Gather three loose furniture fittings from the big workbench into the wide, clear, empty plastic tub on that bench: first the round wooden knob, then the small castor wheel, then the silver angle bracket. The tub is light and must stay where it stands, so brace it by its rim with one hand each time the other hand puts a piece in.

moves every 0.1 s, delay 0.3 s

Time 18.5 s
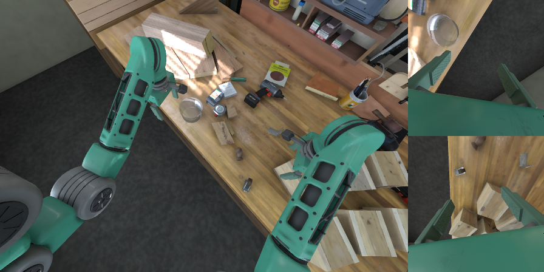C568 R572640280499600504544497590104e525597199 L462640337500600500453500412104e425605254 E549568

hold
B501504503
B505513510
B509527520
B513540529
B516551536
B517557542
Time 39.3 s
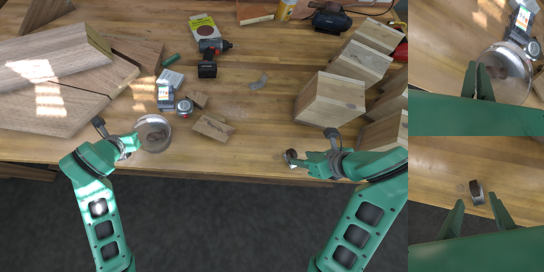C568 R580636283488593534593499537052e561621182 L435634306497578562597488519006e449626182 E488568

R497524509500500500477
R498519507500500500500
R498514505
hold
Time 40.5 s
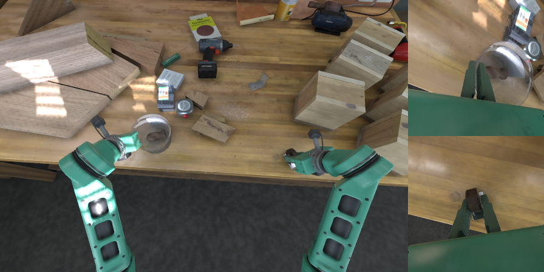C568 R578649288487593534593499538024e561624181 L435634306497578562597488519006e449626182 E488568

R498472501
R494458502
R489452502
R483454503
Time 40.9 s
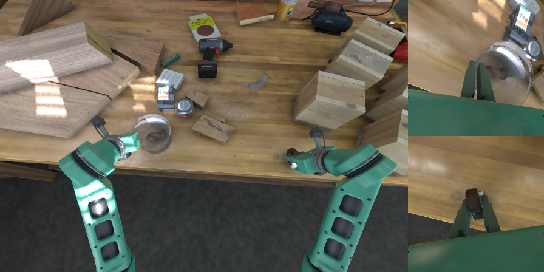C568 R578646288487593534593499538023e561623182 L435634306497578562597488519006e449626182 E488568

R481462503
R487477502
hold
hold
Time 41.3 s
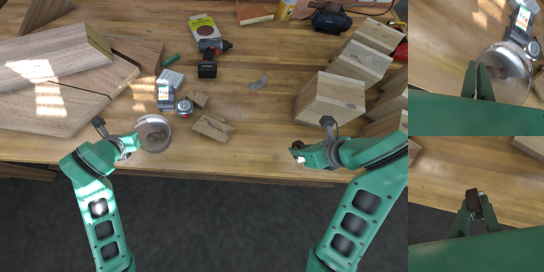C568 R573628288487593534593499538023e564620188 L435634306497578562597488519006e449626182 E488568

hold
hold
R482499503500496501500
R463498505500491501500
R448497507500485502500
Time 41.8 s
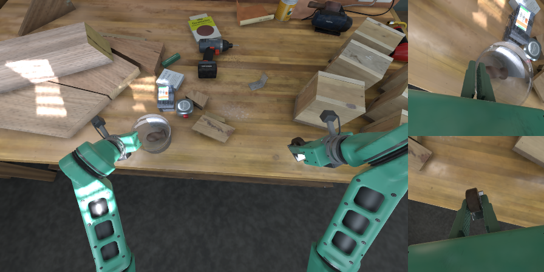C568 R571624289487593534593499538023e564619191 L435634306497578562597488519006e449626182 E488568

R443497508499482503500
R441497508499480503500
R442496508499480503500
R445496506499479503500
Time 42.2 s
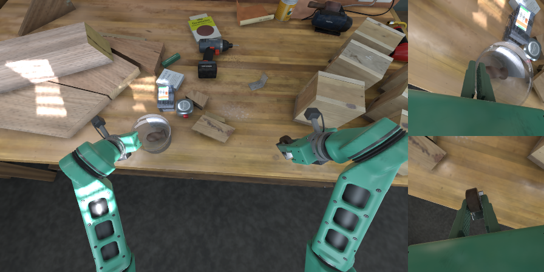C568 R556623291481593531586501551023e566618195 L435634306497578562597488519006e449626182 E488568

R447496506498479503500
R449497506498479503500
R450497506498479503500
R451497505498479502500
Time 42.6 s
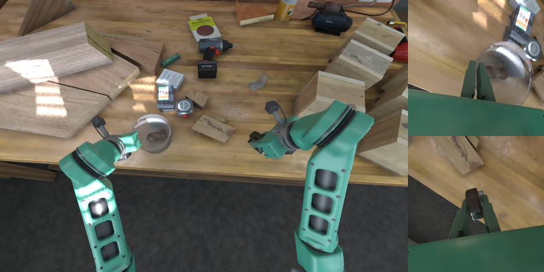C568 R536622293472593524571504570023e565617201 L435634306497578562597488519006e449626182 E488568

R452497504498480502500
R453496504498480502500
R453496505497480502500
R453497505497479501500
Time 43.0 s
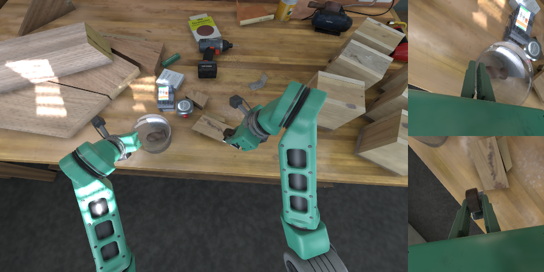C568 R513621296463593509545509589023e559613215 L435634306497578562597488519006e449626182 E488568

R452497506497479501500
R451497505497479501500
R450496506497480500500
R448496506497480500500
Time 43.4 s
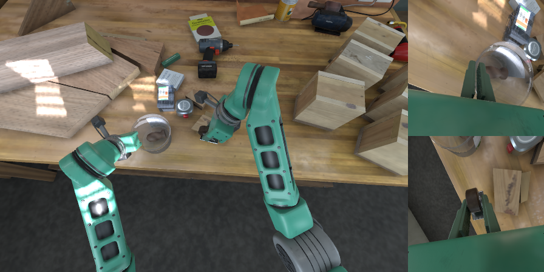C568 R494620297462592494518513598023e551606227 L435634306497578562597488519006e449626182 E488568

R445497507498480500500
R443499507498481500500
R444503506498483500500
R453514501499489500500e471480516
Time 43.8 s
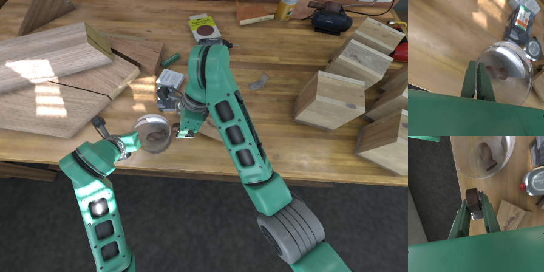C568 R476619299465592481493518598023e542598236 L435634306497578562597488519006e449626182 E488568

R465526495500495500500e482495503
R482535489e494512493
R494536487e502522490 Le500498500
R501533491
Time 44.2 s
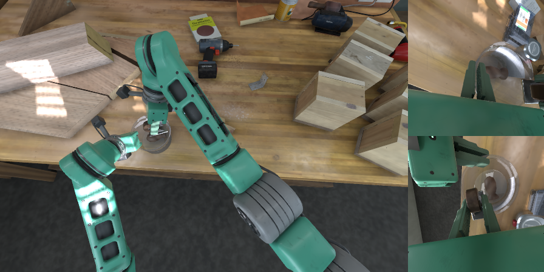C568 R452623300472591470470521593023e526587246 L435634306497578562597488519006e449626182 E488568

R501526495
R500520498
R499514500
R500507501
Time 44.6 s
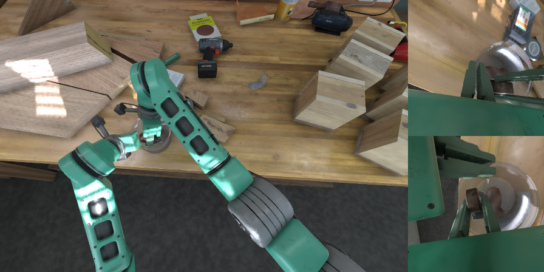C568 R449635296472591471470521593023e527593243 L435634306497578562597488519006e449626182 E488568

hold
R500500502
R499500504
R498501505
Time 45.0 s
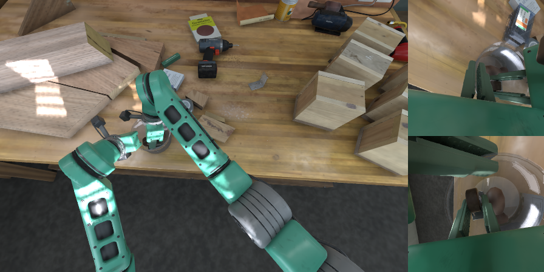C568 R449641296472591471470521593023e527596242 L435634306497578562597488519006e449626182 E488568

R498500506
R498501506
R499500505
R499500504
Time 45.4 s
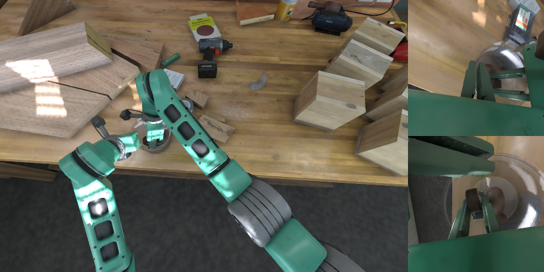C568 R449641297472591471470521593023e527595243 L435634306497578562597488519006e449626182 E488568

hold
hold
hold
R503503497504497498500
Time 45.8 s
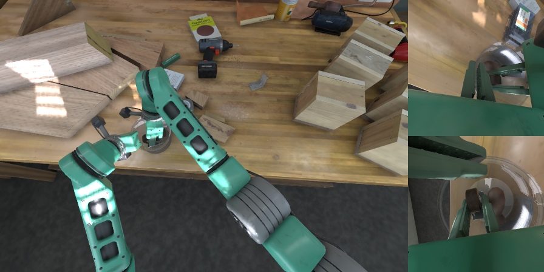C568 R448641299471591471470521593023e526594245 L435634306497578562597488519006e449626182 E488568

R505506495508494496500
R505509494510492495500
R504510497509493495500
R502509500
